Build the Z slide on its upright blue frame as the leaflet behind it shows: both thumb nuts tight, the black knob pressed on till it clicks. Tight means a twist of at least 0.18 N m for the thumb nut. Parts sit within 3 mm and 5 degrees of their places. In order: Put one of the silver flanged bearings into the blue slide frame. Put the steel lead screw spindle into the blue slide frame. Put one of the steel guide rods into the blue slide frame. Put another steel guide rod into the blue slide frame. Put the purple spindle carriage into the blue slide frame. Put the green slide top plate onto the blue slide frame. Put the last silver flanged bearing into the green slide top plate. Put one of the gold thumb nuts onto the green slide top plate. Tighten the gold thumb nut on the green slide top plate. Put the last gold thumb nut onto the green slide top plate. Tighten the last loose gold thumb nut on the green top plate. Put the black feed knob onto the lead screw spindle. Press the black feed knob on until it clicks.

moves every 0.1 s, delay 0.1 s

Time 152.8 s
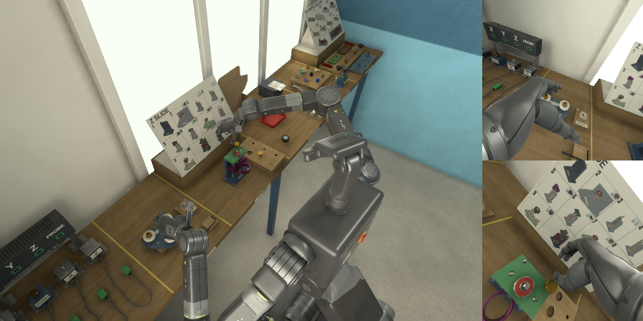C549 R479746495500600500406500533033t517530623i524577626m507578625r490541566l479539559e581689491 L436736390504564576600500495096t515512623i521394624m504394625r487393622l472396602e469751288

R512500490t497487502
R507500487t501484502
R501500485t505482502
R495500485t510485502
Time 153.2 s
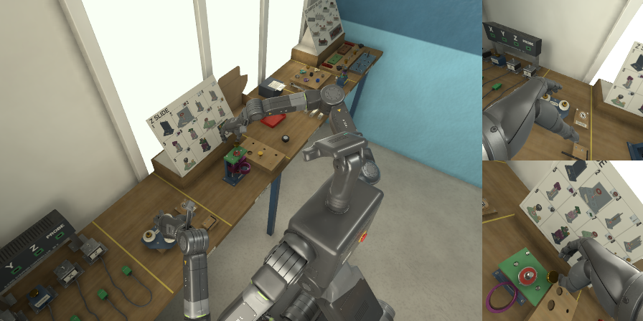C549 R483745494500600501405499533037t505525623i524577626m507578625r490541566l479539559e585688492 L436736391504564576600500495096t515512623i521394624m504394625r487393622l472396602e469751288

R490500488t513491502
R487499495t515500501
R487499502t512507501
R491499510t507512500
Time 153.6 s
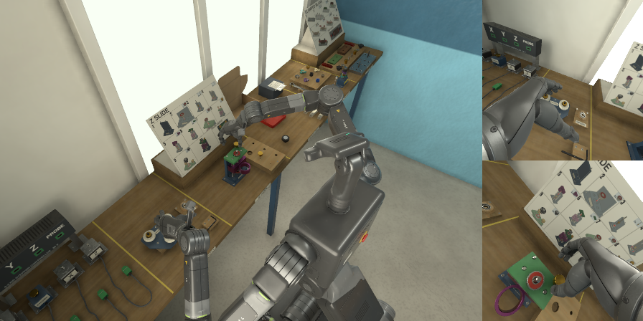C549 R480746490500600500405500532060t517502624i524577626m507578625r490541566l479539559e580688490 L436736390504564577600500495096t515512623i521394624m504394625r487393622l472396602e469751288

R497499513t502515500
R504499515t498516500
R510500514t492514500
R514501511t489509500
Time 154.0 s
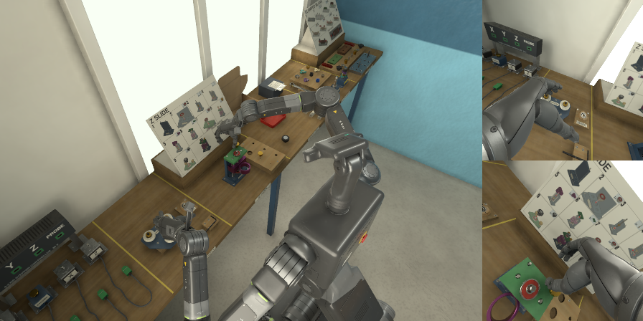C549 R478745492500600500405500532048t529514624i524577626m507578625r490541566l479539559e580689490 L436736390504564577600500495096t515512623i521394624m504394625r487393622l472396602e469751288

R516501504t486501500
R516501498t485493501
R513502492t486485502
R508502488t489478503
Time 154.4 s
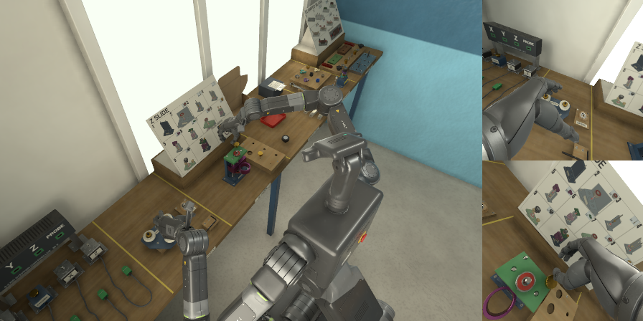C549 R481745494499600500406499533026t517536621i524577626m507578625r490541566l479539559e584689492 L436736391504564576600500495096t515512623i521394624m504394625r487393622l472396602e469751288

R503502486t493473504
R497502486t500469504
R493502489t504467504
R492502494t512466503e488500497
